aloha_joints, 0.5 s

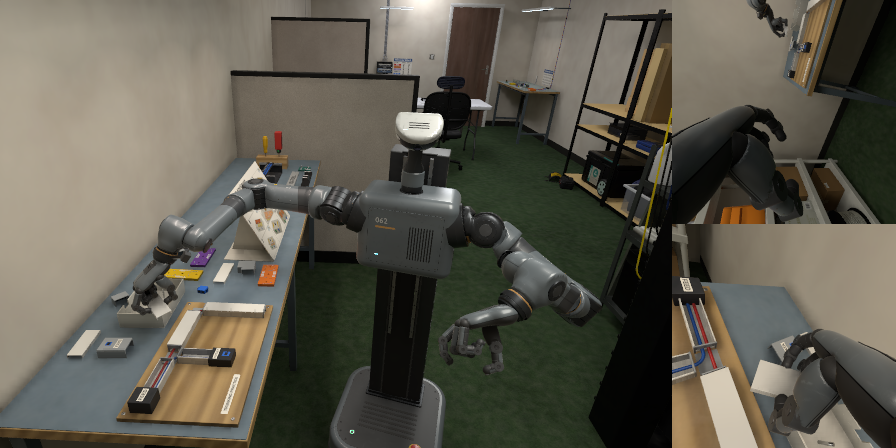R joints -29 87 26 104 68 -66 51, 466 -605 922, -5 13 -99, 75 -65 -12, 20, tips 17 21 108, 26 71 109, 6 46 63, -14 43 56. L joints 22 59 0 129 80 -68 -47, 561 198 1041, 63 -4 -77, -9 99 -13, 35, tips 17 -11 112, 27 -82 114, 6 -44 75, -13 -40 67. Torso joints 577. Base. Camera 1230 131 1626, -87 -27 -42, -30 95 2
[0.382, 1.024, 0.004, 2.251, 1.397, -1.180, -0.828, 0.36, 0.017, -0.011, 0.112, 0.027, -0.082, 0.114, 0.006, -0.044, 0.075, -0.013, -0.040, 0.067, -0.504, 1.510, 0.446, 1.814, 1.190, -1.146, 0.888, 0.21, 0.017, 0.021, 0.108, 0.026, 0.071, 0.109, 0.006, 0.046, 0.063, -0.014, 0.043, 0.056, 0.577, 0.000, 0.000, 0.000]

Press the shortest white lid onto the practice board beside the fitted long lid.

[0.388, 1.026, 0.005, 2.250, 1.401, -1.183, -0.825, 0.36, 0.017, -0.011, 0.112, 0.027, -0.082, 0.114, 0.006, -0.044, 0.076, -0.013, -0.040, 0.067, -0.280, 1.505, 0.228, 1.825, 1.542, -0.970, 0.361, 0.06, 0.021, 0.044, 0.100, 0.025, 0.050, 0.099, 0.006, 0.046, 0.064, -0.013, 0.042, 0.056, 0.574, 0.000, 0.000, 0.000]
